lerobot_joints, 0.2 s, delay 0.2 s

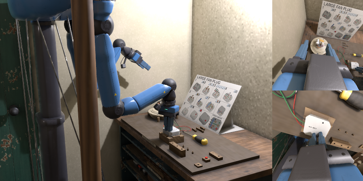R joints -8 2 106 0 -107 -22, 438 -162 91, 0 0 -100, 50 -87 0, 11. L joints 7 2 142 6 -95 -4, 513 250 348, 77 0 -64, 0 -100 0, 62. Torso joints 832. Base. Camera -318 -1448 638, 40 89 -23, 91 -41 -2
{"right_j1.pos": -8.4, "right_j2.pos": 1.7, "right_j3.pos": 105.8, "right_j4.pos": 0.2, "right_j5.pos": -107.5, "right_j6.pos": -21.5, "right_grip.pos": 12, "left_j1.pos": 7.4, "left_j2.pos": 1.9, "left_j3.pos": 142.4, "left_j4.pos": 5.5, "left_j5.pos": -94.6, "left_j6.pos": -4.5, "left_grip.pos": 66, "t1.pos": 832.3, "forward.pos": 0.0, "left.pos": 0.0, "turn_left.pos": 0.0}

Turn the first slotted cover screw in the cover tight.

{"right_j1.pos": -8.5, "right_j2.pos": 1.5, "right_j3.pos": 105.9, "right_j4.pos": 0.1, "right_j5.pos": -107.1, "right_j6.pos": -48.2, "right_grip.pos": 0, "left_j1.pos": 7.4, "left_j2.pos": 2.0, "left_j3.pos": 142.4, "left_j4.pos": 5.5, "left_j5.pos": -94.6, "left_j6.pos": -4.5, "left_grip.pos": 66, "t1.pos": 832.3, "forward.pos": -0.1, "left.pos": 0.0, "turn_left.pos": 0.0}
